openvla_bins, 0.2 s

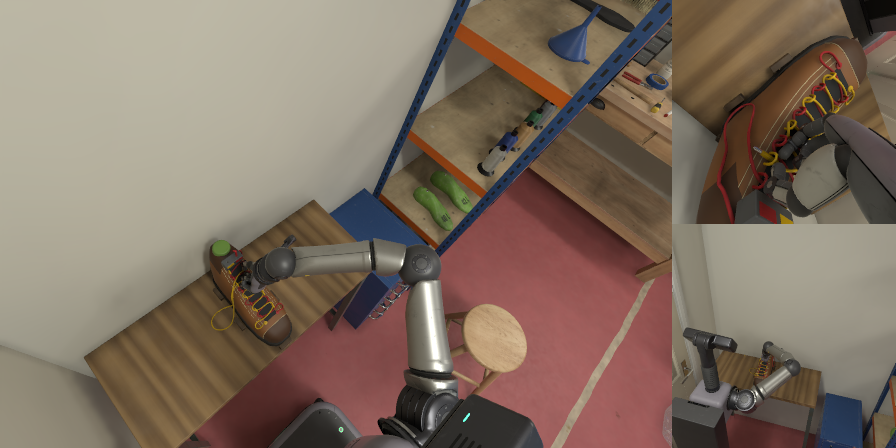R -243 121 928, -79 -25 56, 7 87 49, 1, tips 14 29 90, 15 49 91, 5 36 61, -8 34 53. Base. Camera 1043, 17 -51 -84

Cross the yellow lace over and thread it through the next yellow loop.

128 128 128 128 128 128 19 128 127 128 128 129 128 128 128 128 128 128 129 128 128 128
